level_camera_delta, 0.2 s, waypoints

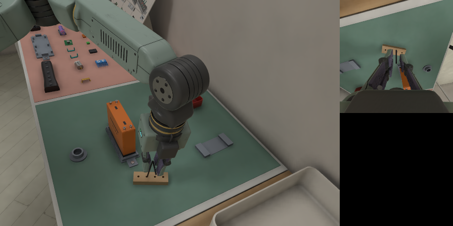R 3 464 350, -12 99 12, -96 -9 -27, 17. Base. Camera 551, 6 66 75, 100 -9 0

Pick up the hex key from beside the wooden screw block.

R500500500500500499483 B500500500
